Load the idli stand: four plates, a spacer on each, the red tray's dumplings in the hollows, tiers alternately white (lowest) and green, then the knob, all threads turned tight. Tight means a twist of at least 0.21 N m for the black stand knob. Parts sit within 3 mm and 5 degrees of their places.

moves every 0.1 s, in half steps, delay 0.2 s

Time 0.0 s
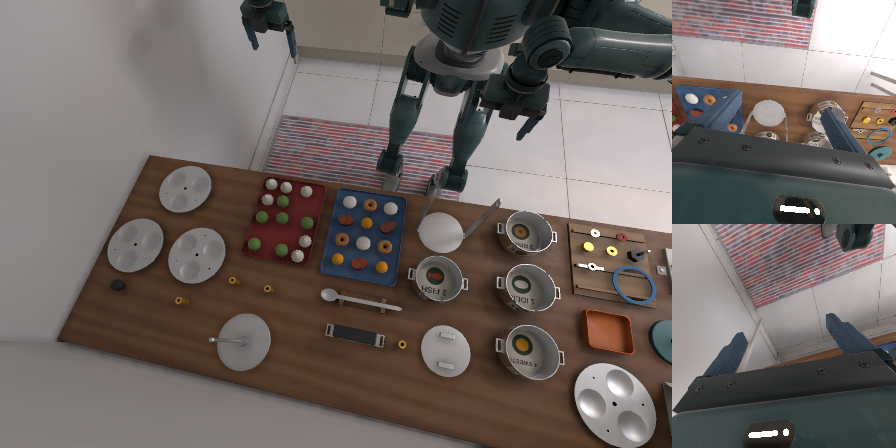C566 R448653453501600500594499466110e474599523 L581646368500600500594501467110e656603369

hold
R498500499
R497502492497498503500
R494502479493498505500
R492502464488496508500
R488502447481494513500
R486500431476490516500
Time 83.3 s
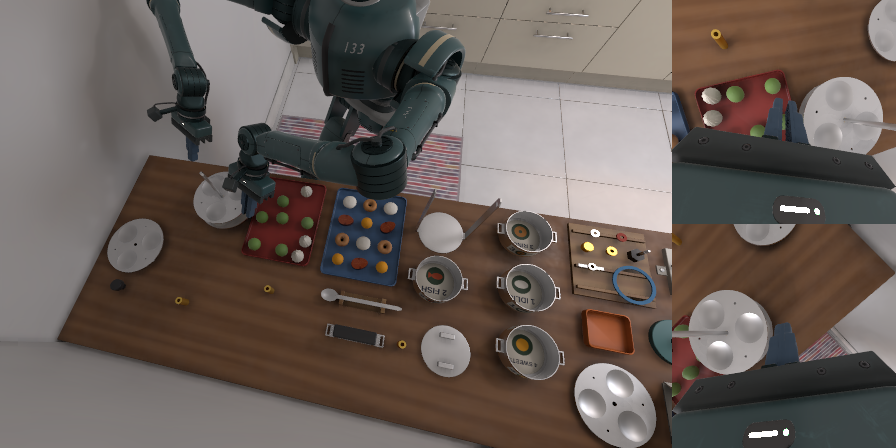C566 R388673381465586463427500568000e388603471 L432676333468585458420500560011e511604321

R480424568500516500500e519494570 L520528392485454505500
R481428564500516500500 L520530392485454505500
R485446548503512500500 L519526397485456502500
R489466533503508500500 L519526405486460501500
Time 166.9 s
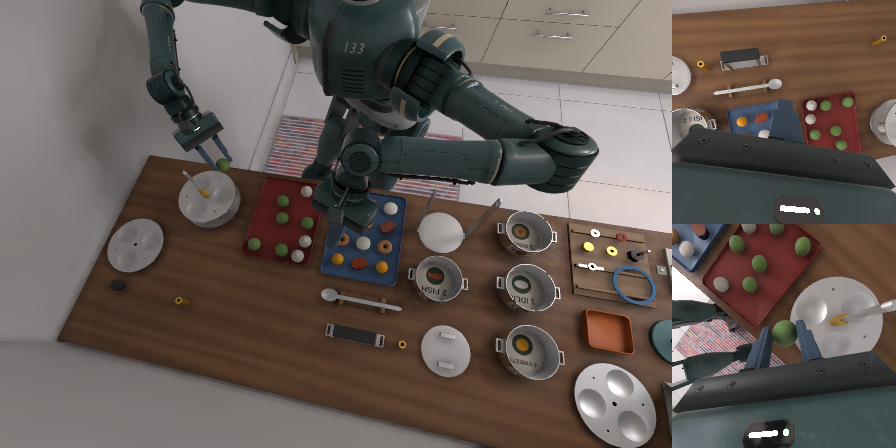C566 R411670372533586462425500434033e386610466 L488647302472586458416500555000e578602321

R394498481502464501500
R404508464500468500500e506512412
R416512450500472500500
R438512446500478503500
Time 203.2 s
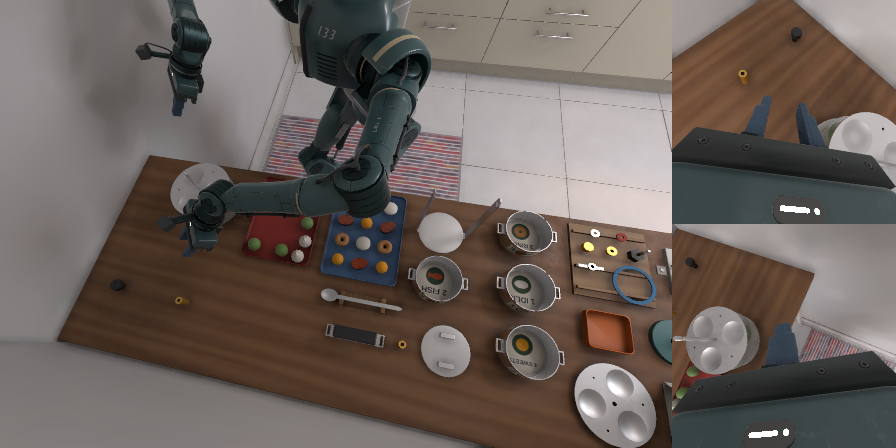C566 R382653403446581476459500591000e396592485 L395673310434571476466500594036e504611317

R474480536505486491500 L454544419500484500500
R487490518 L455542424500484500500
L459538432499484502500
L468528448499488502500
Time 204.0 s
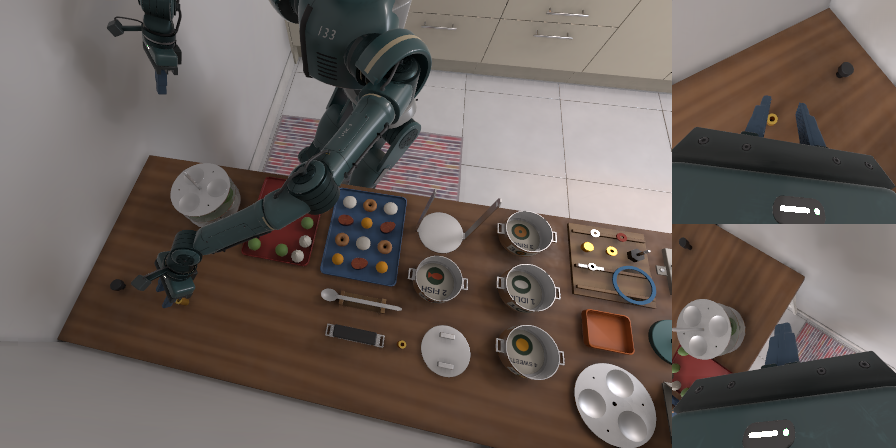C566 R375647413457586473447500585000e396595504 L379687283440571463448500585036e481627326

L500500500
hold
hold
hold
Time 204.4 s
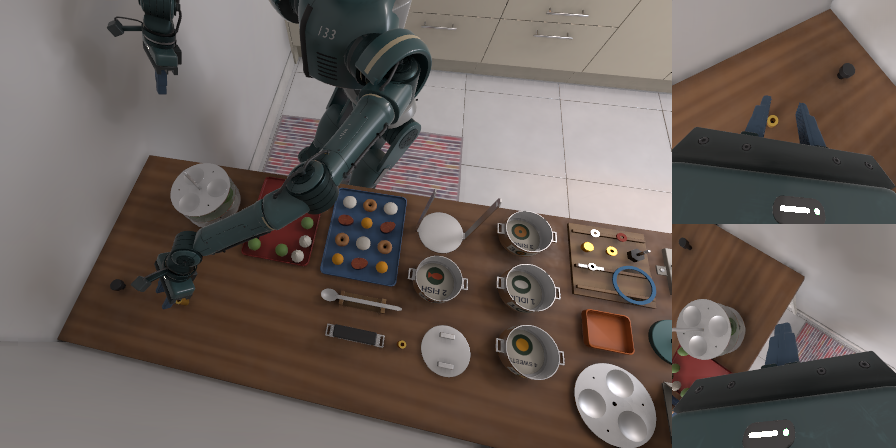C566 R375647414457586473448500585000e396595504 L379688282440571463448500585036e480628327

hold
R497500500 L497500500
hold
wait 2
L510514498
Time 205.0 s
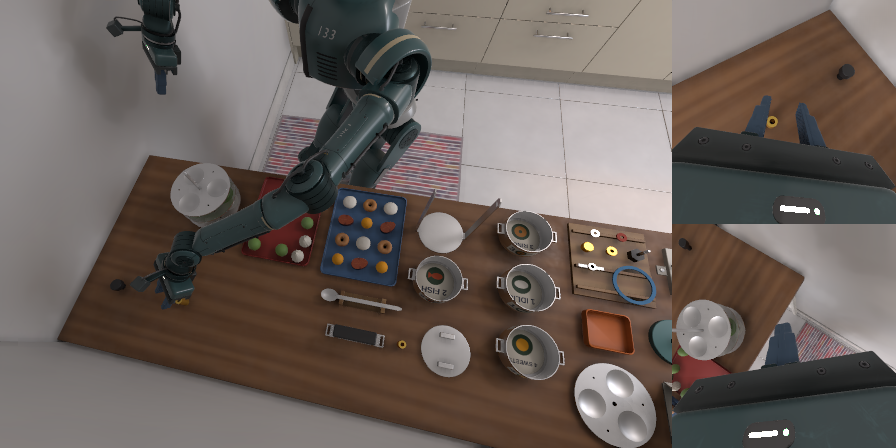C566 R375647414457586473448500585000e396595504 L379688282440571463448500585036e480628327

L517530496
L518548495
L514556496
L510552498
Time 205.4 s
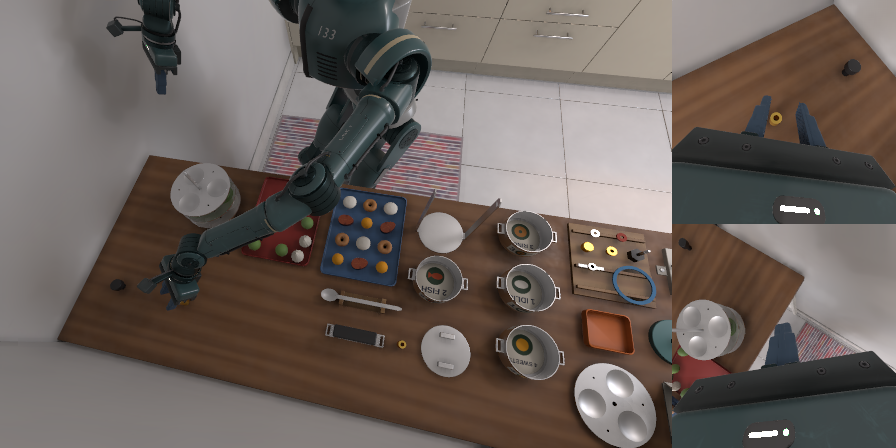C566 R375647414457586473448500585000e396595504 L381691282440571463448500585036e481629326

L503538500
L500520500
hold
hold
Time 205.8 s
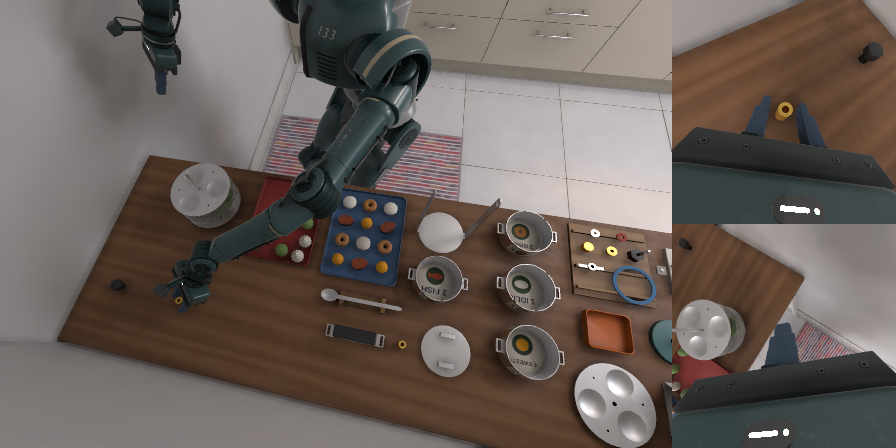C566 R375647414457586473448500585000e396595504 L382701282440571463448500585036e481635327

L500498500500500500476
hold
hold
hold
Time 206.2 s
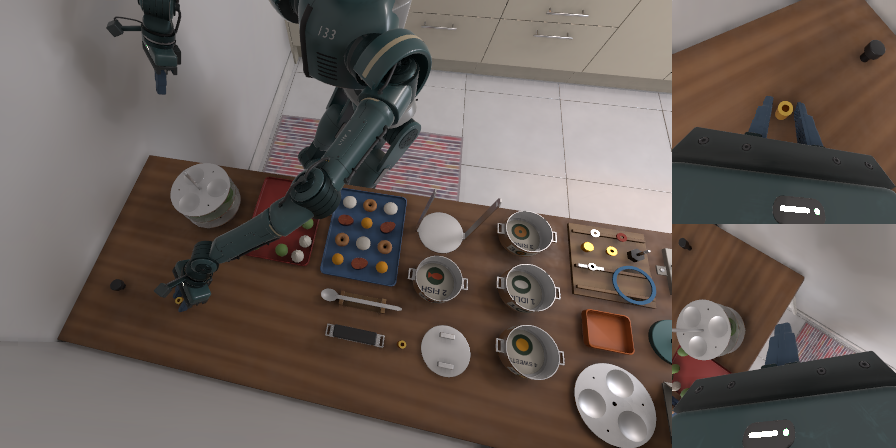C566 R375647414457586473448500585000e396595504 L382701282440571463448500585027e481635327

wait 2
L500498500500500500494
L500480500
L503458500e509464489
L515434508e525444477
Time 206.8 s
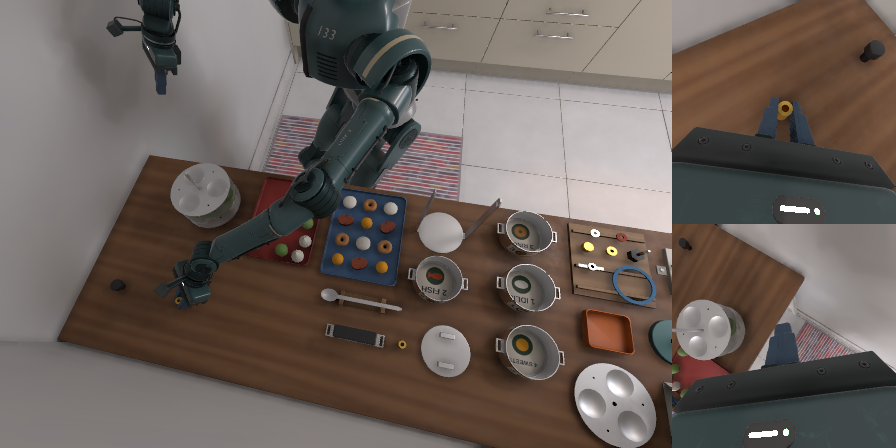C566 R375647414457586473448500585000e396595504 L382701282440571463448500585016e481635327

L528420519e545430470
L552428538e567428463
L572448555
L575458566500500500500
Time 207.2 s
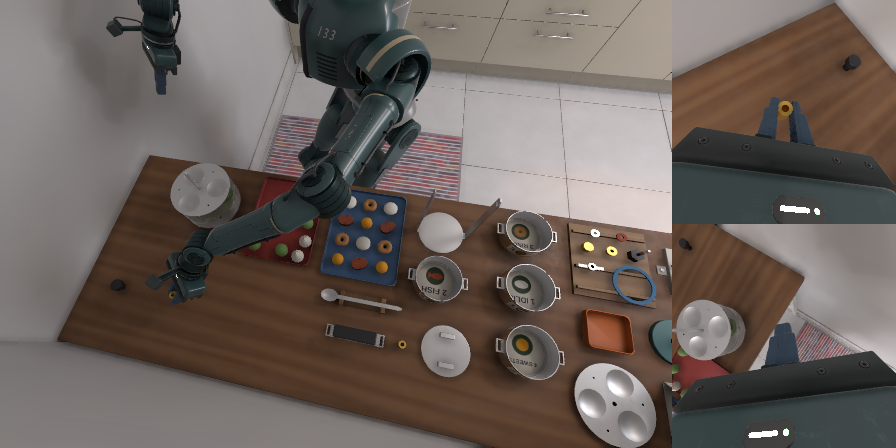C566 R375647413457586473448500585000e396595504 L386687284440571463448500585016e486624323

L570458572
L559456581
L548454588
L539452592e530470499
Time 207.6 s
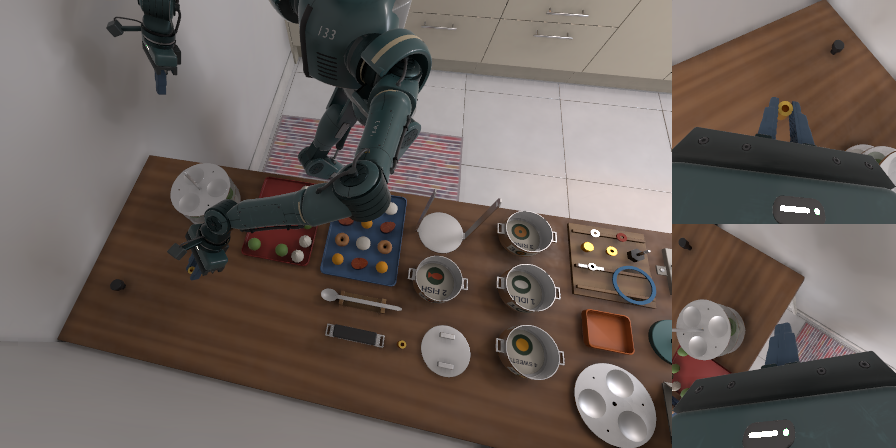C566 R375647413457586473448500585000e396595504 L401677298439570463448500585016e504614316

L532452594e514468505
L523454598e498470509
L515454598e484470512
L505452600e469466518
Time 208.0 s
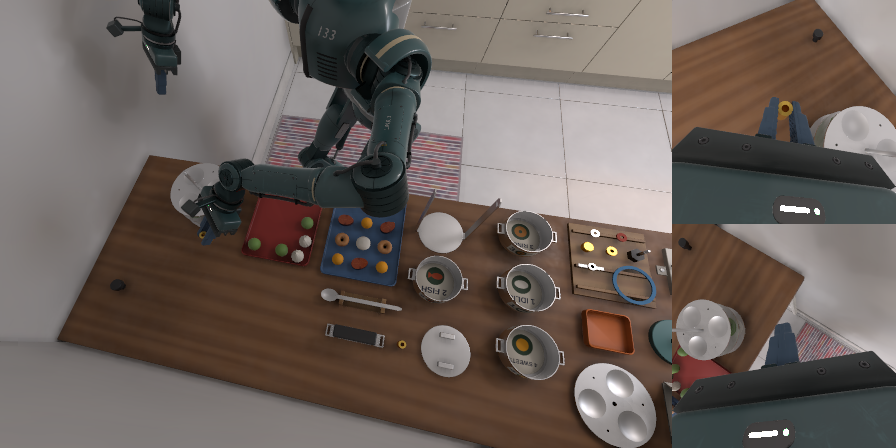C566 R375647414457586473448500585000e396595504 L409667317439570463448500585016e511608315

L498454599e459464523
L488456599e445464529
L478456598e436462537
L469462590e432466541
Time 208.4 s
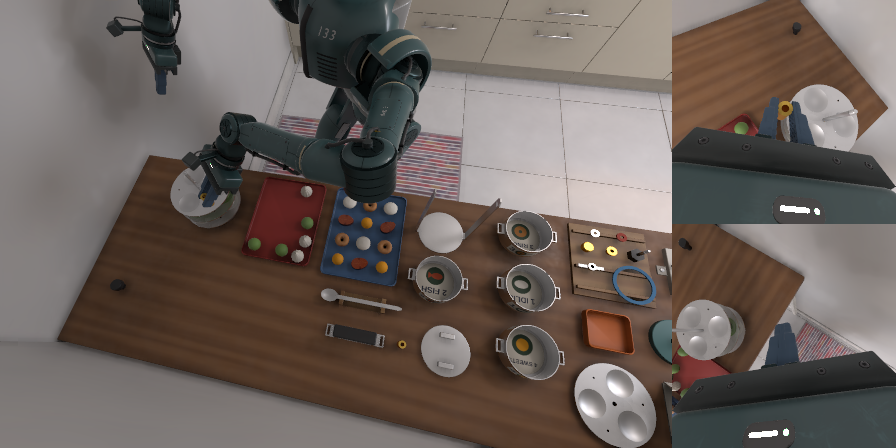C566 R375647413457586473448500585000e396595504 L410657339439571463448500585016e506601319

L464464583e434470545
L470472564500500500500
L479482542
L490492518
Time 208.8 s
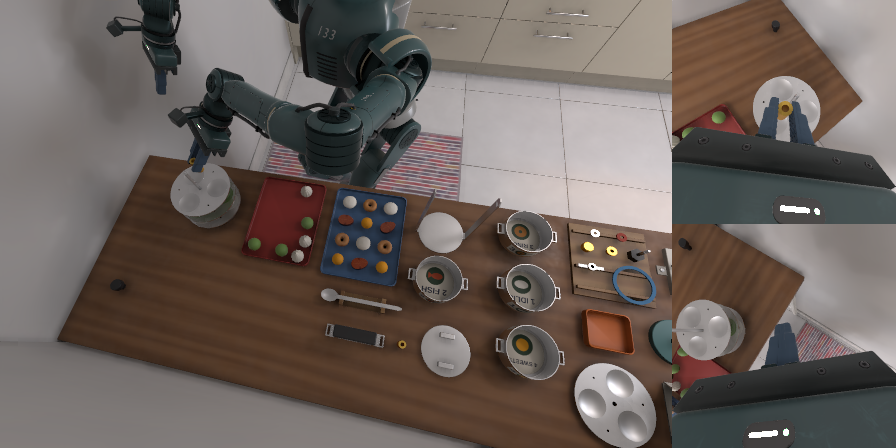C566 R375647414457586473448500585000e396595504 L404649357440571463448500585016e493594327

hold
L500500500
hold
L498500499
L485502490
L470506479
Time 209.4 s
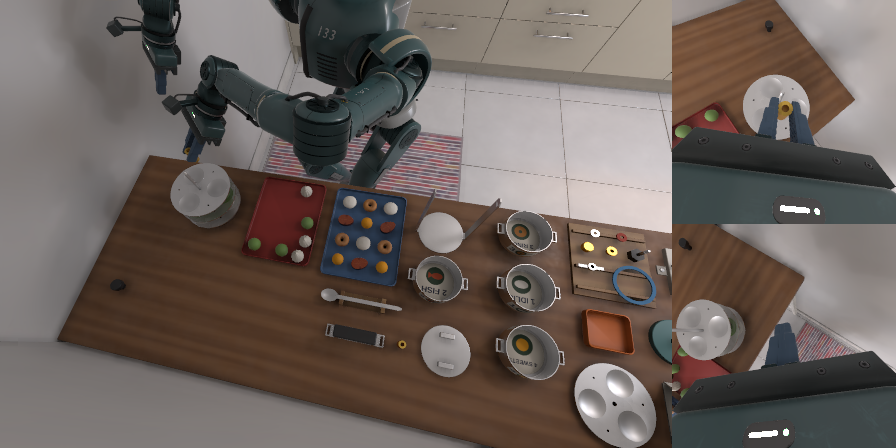C566 R375647414457586473448500585000e396595504 L402647361440571463448500585016e488592331

L461510474
L461512474
L475516483
L491516492
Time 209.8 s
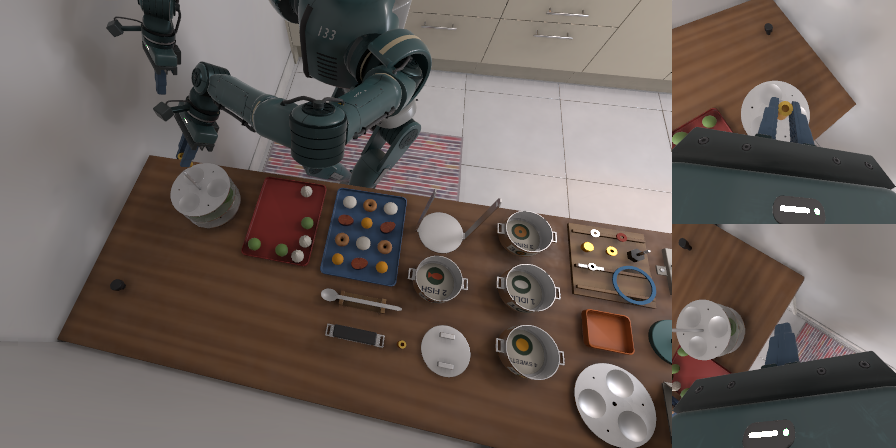C566 R375647414457586473448500585000e396595504 L397649357440571463448500585016e486594331

L498510499
hold
hold
L500500500
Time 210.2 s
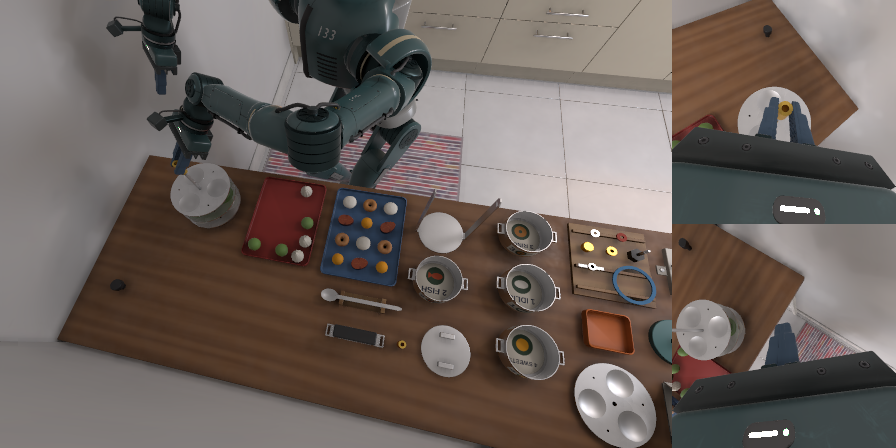C566 R375647414457586473448500585000e396595504 L393651355440571463448500585016e485596331

hold
L500504500
L500508500
L500510500
L500510500
L500508500
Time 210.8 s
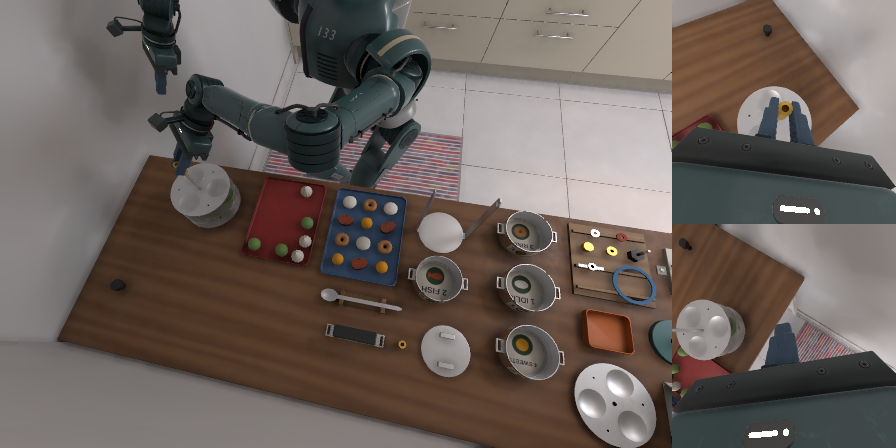C566 R375647414457586473448500585000e396595504 L393652355440571463448500585016e485597331

hold
hold
hold
L500514500e497500503
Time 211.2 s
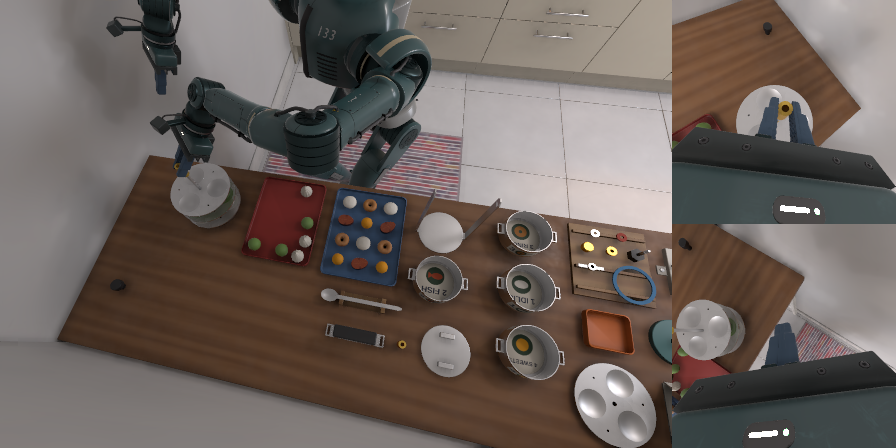C566 R375647414457586473448500585000e396595504 L393654355440571463448500585016e484598330

L500530500
R500500500502500501500 L500548500
L500558500
L500560500
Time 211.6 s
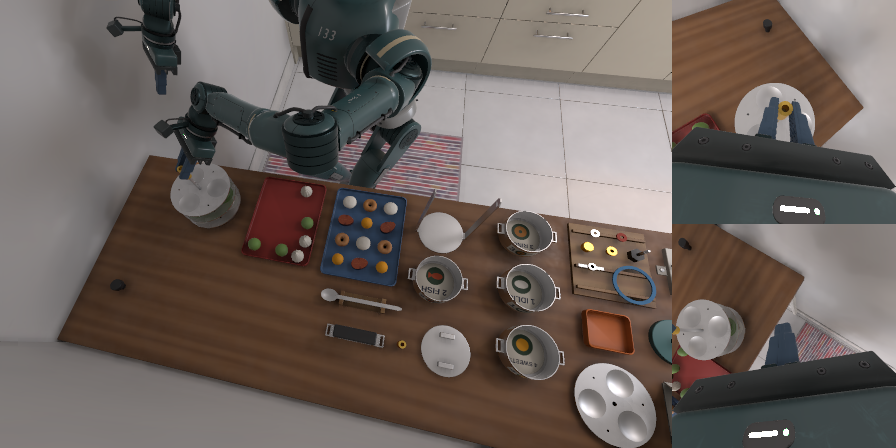C566 R375647414457586473448500585000e396595504 L393658355440571463448500585016e484598331

L500554500
L500542500e489518501
L500530500500500500520e494508500
L500516500
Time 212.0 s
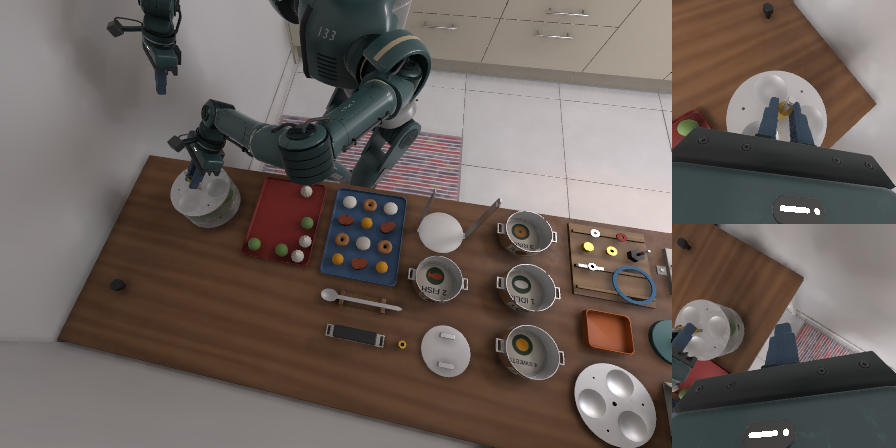C566 R375647414457586474448499585000e396595503 L393670355440571463448500585016e481605330

hold
hold
R501496498500500500540 L503498503
R503484487500500500540 L512490508
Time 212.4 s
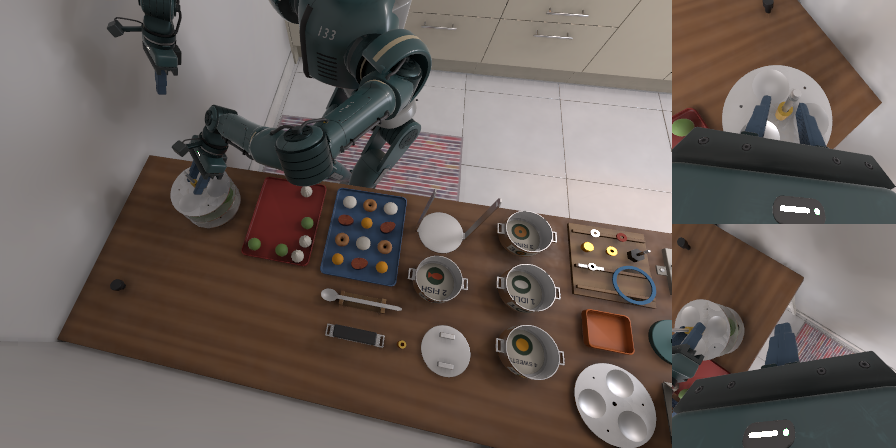C566 R375647414457586474448499585000e396595503 L393673355440571463448500585036e480606330

R507472477501500498540 L525478514
R509466471501500498533 L538458523
R508470475 L550446525
R505482486 L553436504502500494500
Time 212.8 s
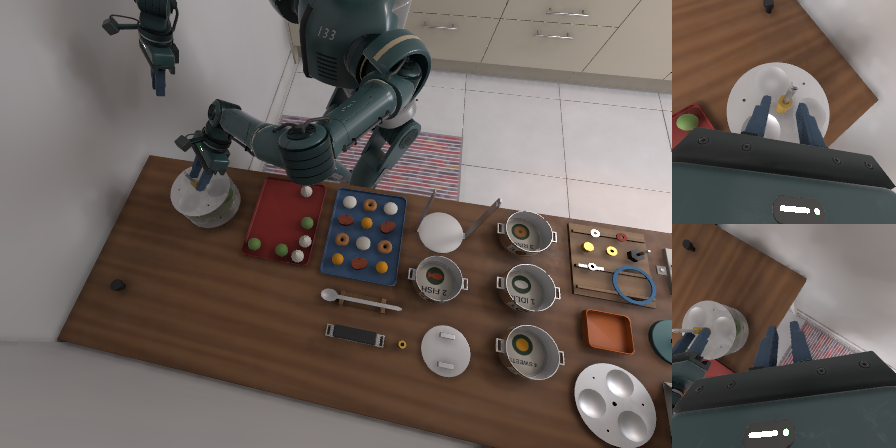C566 R376643410457587474448499585022e397593501 L397670357440571463448500585036e481605330

Re504492495 L551436475508500488500e564460479
L550444449510500482500e578470472
L551454436513500479500e582484471
L548460430513500479500
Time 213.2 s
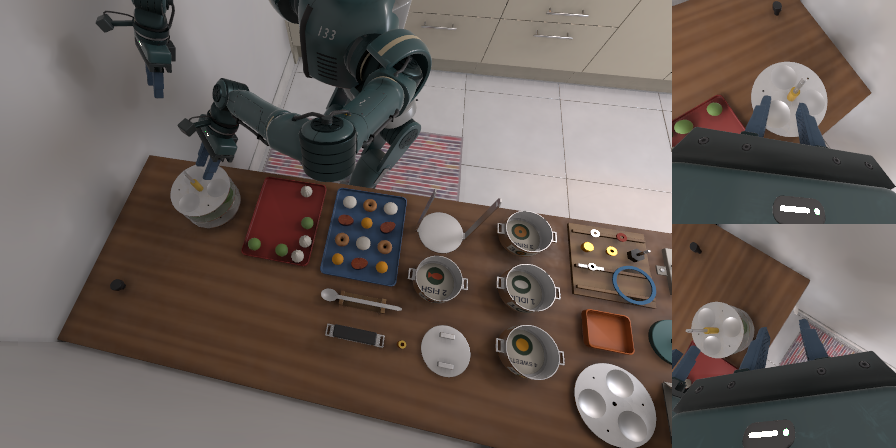C566 R376640408457587475448499585042e397591497 L408657356443575466448500585036e491597327

L543464436511500481500
L532474454509500487500
L521484470505500491500
L510492485
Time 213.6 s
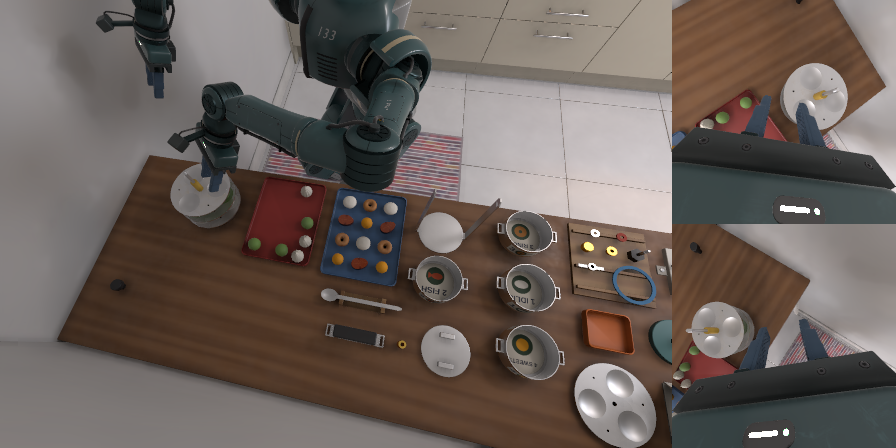C566 R376640408457587475448499585042e397590497 L417649342455585473448500585036e506595321

L502496494
hold
L500500500
B500500501
B501501508
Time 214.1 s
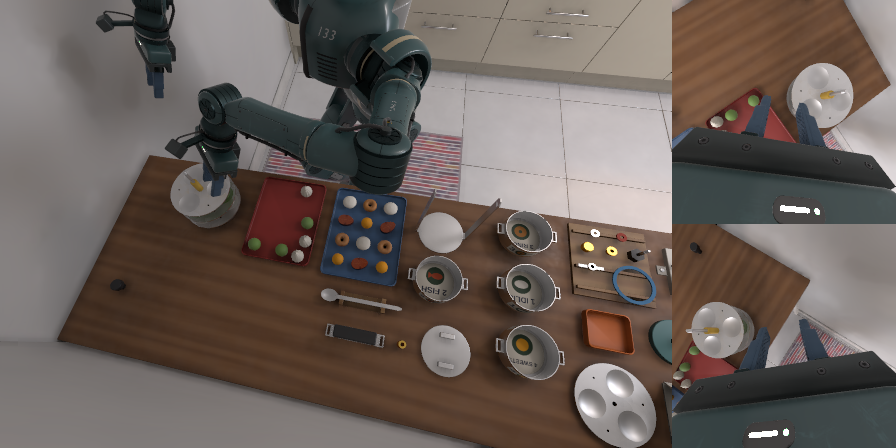C566 R376640408457587475448499585042e397590497 L419647339457586474448500585036e510596320

B501503521
B501505536
R503500497500498500500 B501508550
R501500498 B502509561
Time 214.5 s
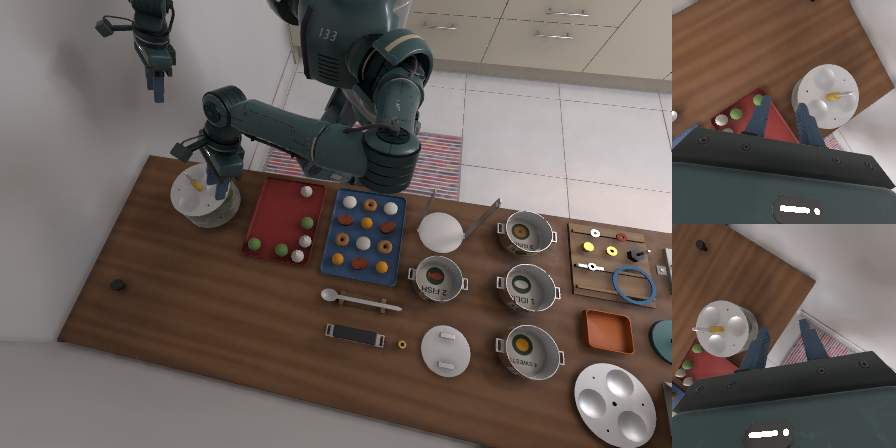C566 R378640402458587473444499583042e396590494 L424647335458586472445500583036e513596319

B502510569
B502511573
B502512575
B502511571
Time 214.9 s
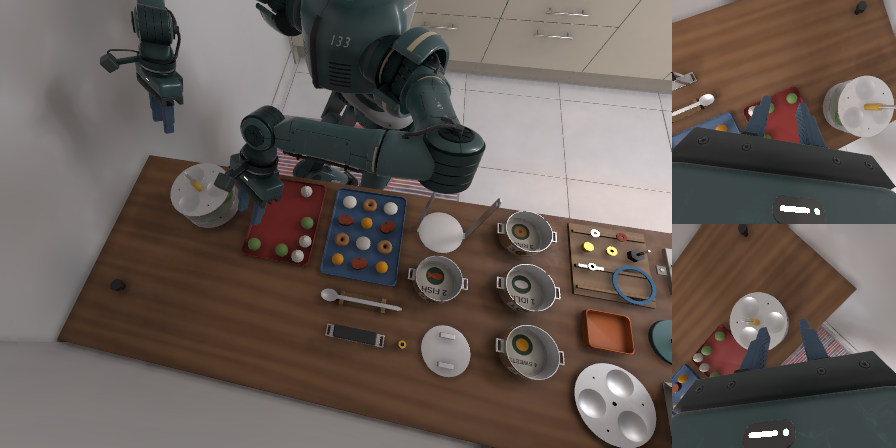C566 R390640375465587465429500571042e391591472 L447647318464586465430500572036e536596319

B502510567
B501508557
B501506546
B501504532
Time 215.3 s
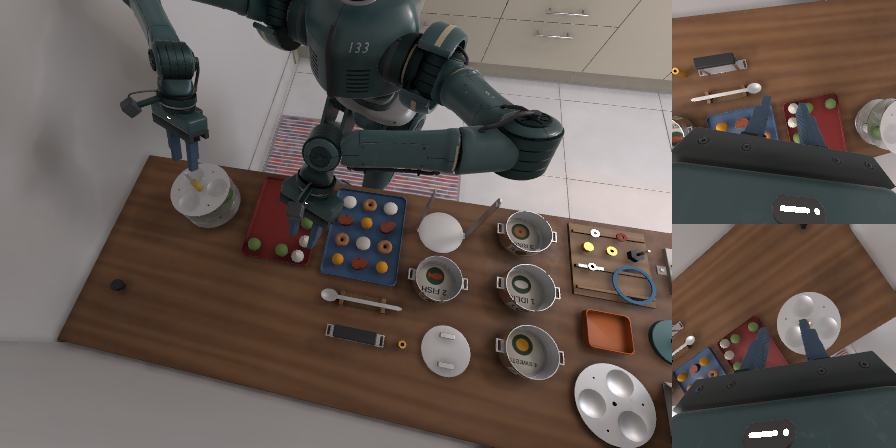C566 R408640349472587459417499555042e390591442 L476647304471586458417500556036e564596324

B501503516
hold
hold
hold
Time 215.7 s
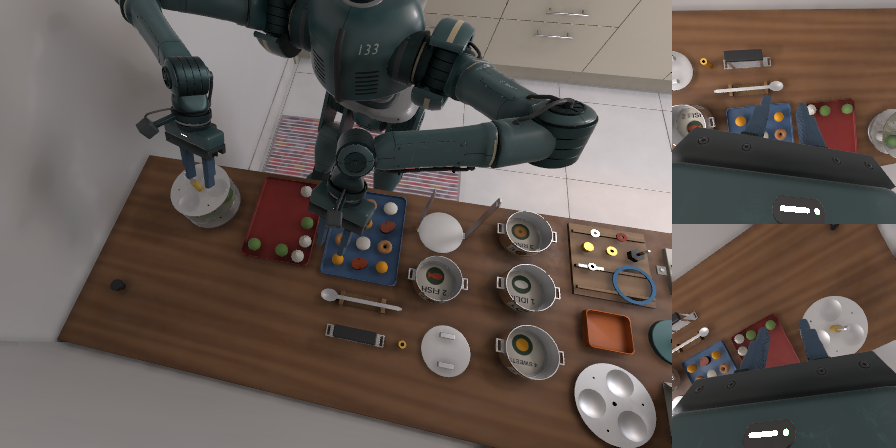C566 R417640340476587457412499548042e391591428 L488647301475586456413500549036e576596328

hold
hold
R514514491500490500500
R530532481498480499500
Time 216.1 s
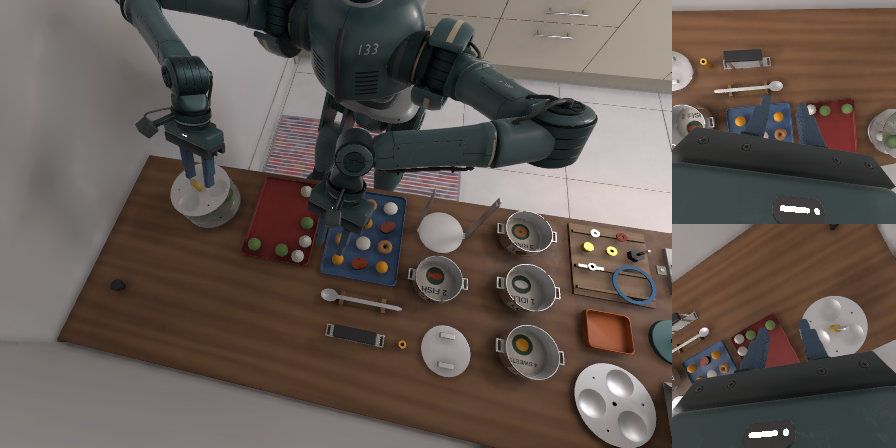C566 R417640340476587457412499548042e391591429 L488647301475586456413500549036e576596328

R548556470500468500500
R563570462500458500500
R572580457500450500500
R572580457497448500500
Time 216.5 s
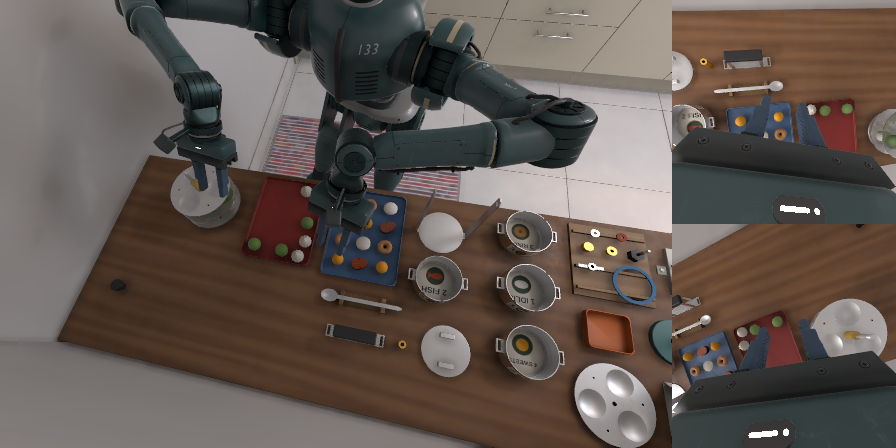C566 R424649335484587453405500532042e391593425 L488647301475586456413500549036e576596328

R572580457497450500500e514540448
R574580458500450500500e520542443
R574580458500450500500e523548443
R574582458498448499500e526558443
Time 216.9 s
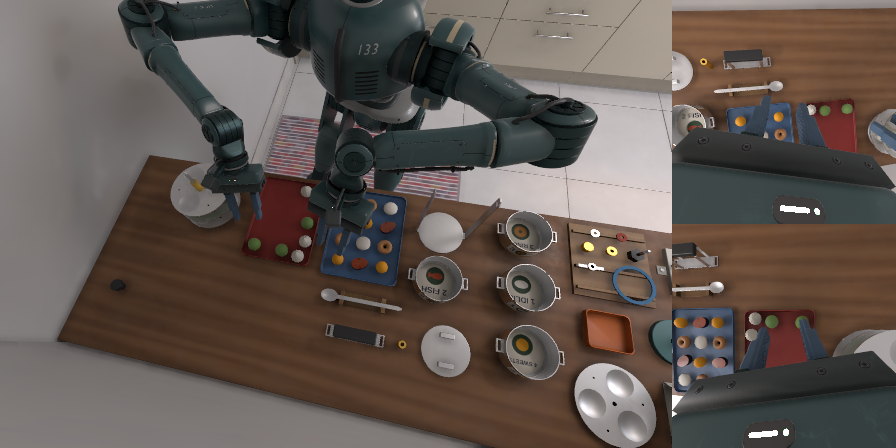C566 R440666326502587450400500496042e393602414 L488647301475586456413500549036e576596328

R570580460497450500500e530560444
R564572463499456502500e534556450
R551554473499466502500e530548460
R534538482498476499500e520532477
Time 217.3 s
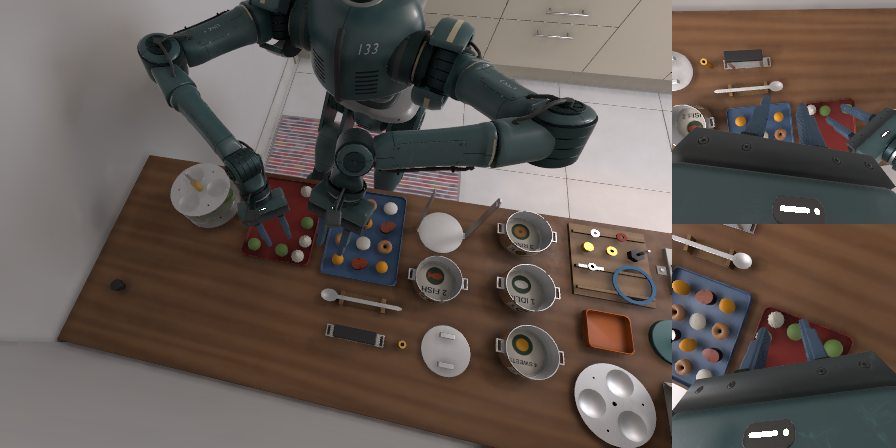C566 R455683318520587454408500460042e398613402 L488647301475586456413500549036e576596328

R515518492498488499500e511518488
R505506497e504508495
hold
hold
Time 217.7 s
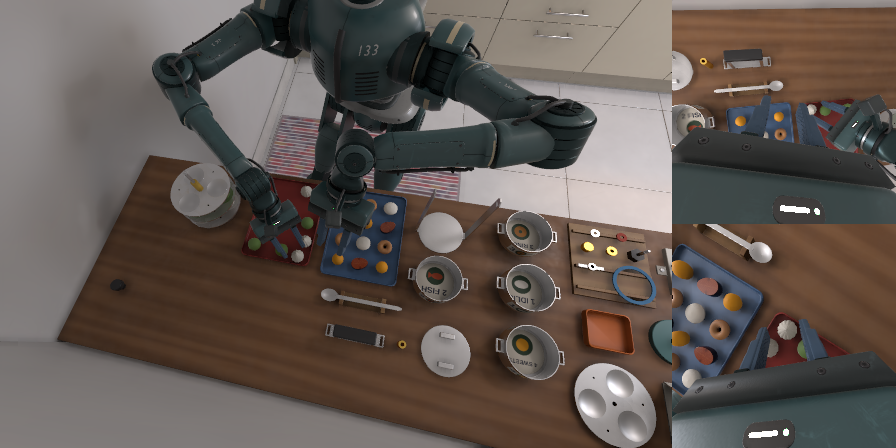C566 R461689314527587458415500447042e403621396 L488647301475586456413500549036e576596328

R500512497
R501526496
R501542496
R501548496
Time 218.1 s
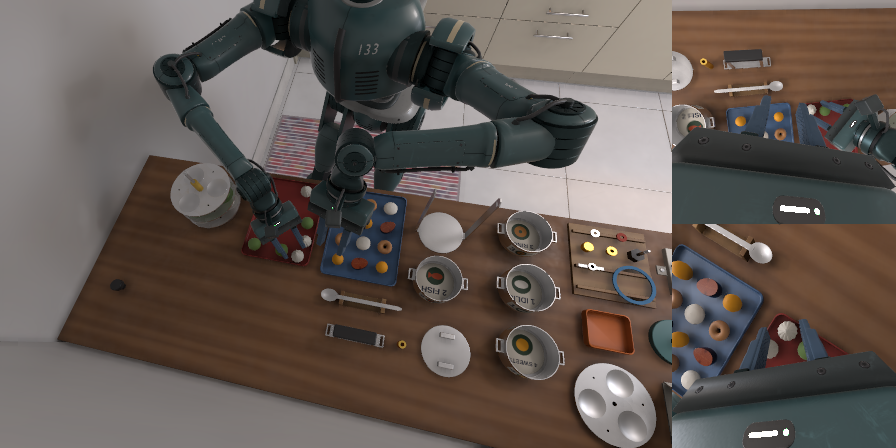C566 R462691314527586458415500447042e403621396 L488647301475586456413500549036e576596328

R501542498
R500530500500500500489
R500514500
R500506500
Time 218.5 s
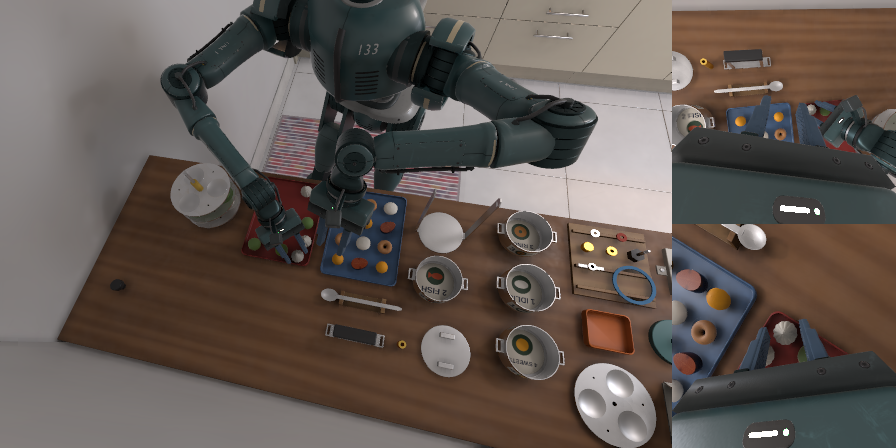C566 R462700313527586458415500447042e405627394 L488647301475586456413500549036e576596328

hold
R500498500
R500480500
R496456499
R480436493500494500500
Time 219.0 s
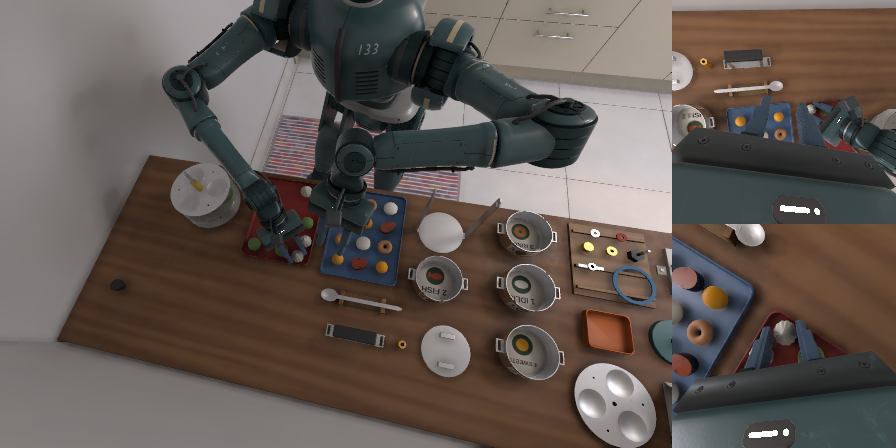C566 R462701313527586458415500447032e405628394 L488647301475586456413500549036e576596328

R458430484500486500500
R429442475500478500500
R407462472499470502500
R395474480499466502500
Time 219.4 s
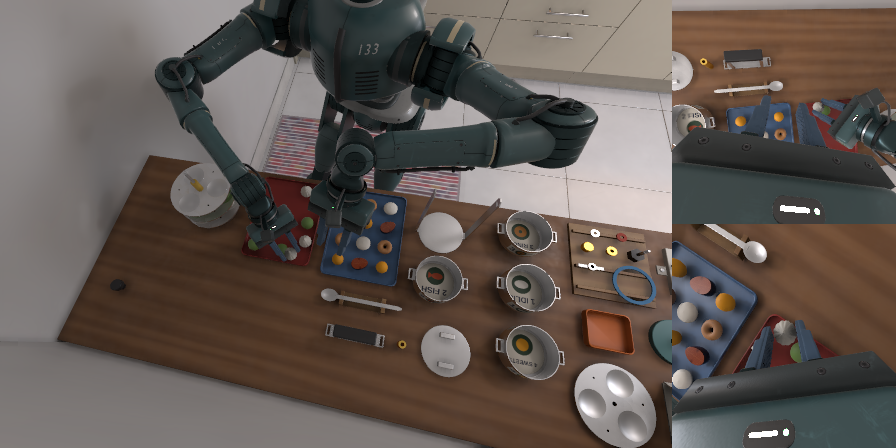C566 R457689312529587459418500443032e402623396 L488647301475586456413500549036e576596328

R395474493500464500500
R394470508499460502500
R395470522499458502500
R397470532499458502500
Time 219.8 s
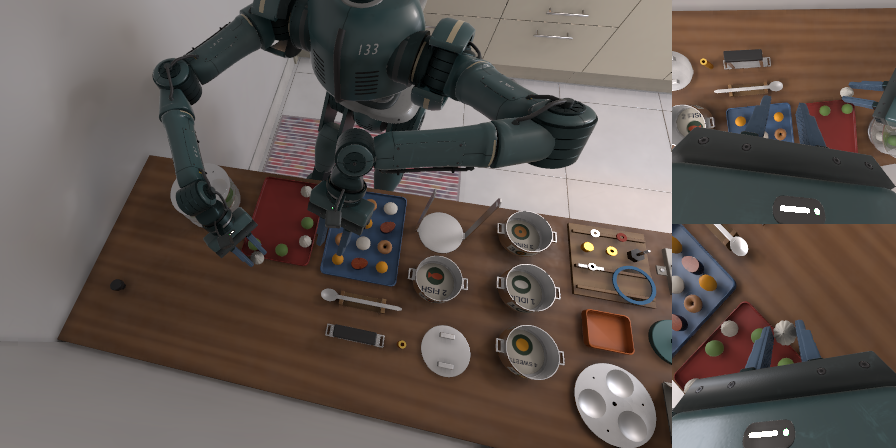C566 R437682308538587467433501426031e400627399 L488647301475586456413500549036e576596328

R401470541500460503500
R404470552500460503500
R410470560499460502500
R414470574499460502500
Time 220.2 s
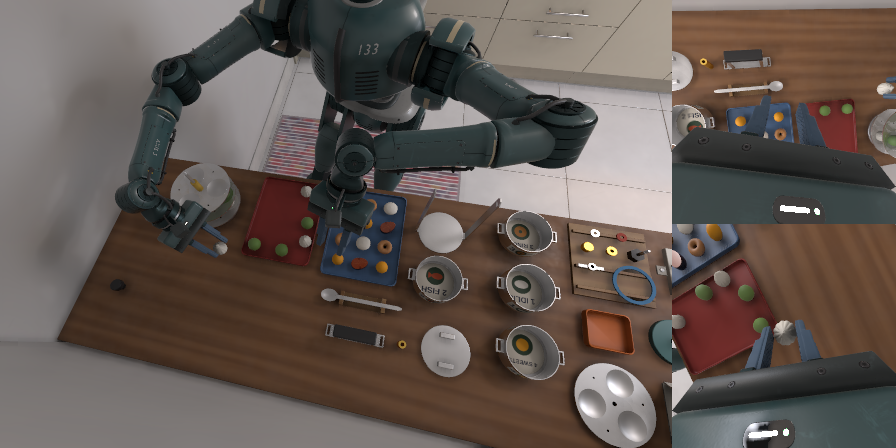C566 R415676314546586479458500409031e398627401 L488647301475586456413500549036e576596328

R424472580502462501500
R433474585502466501500
R446476583500470500500
R461482569500476500500
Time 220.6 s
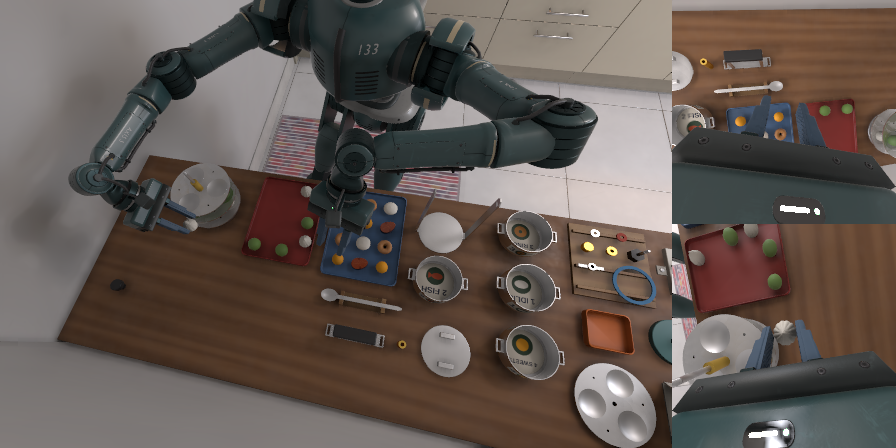C566 R397669329550587492485500401032e396624404 L488647301475586456413500549036e576596328

R475490547502484501500
R489496522502492501500
hold
hold
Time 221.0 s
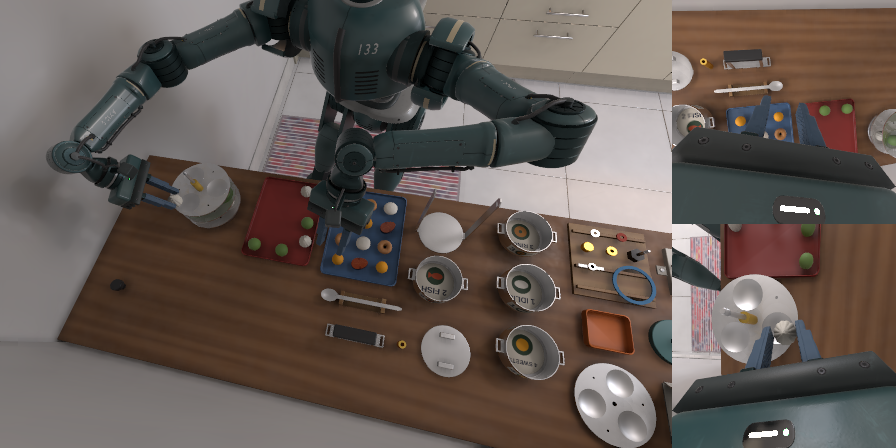C566 R388665343550586501502500400032e390623411 L488647301475586456413500549036e576596328

R500500500
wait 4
R502500501
hold
hold
hold
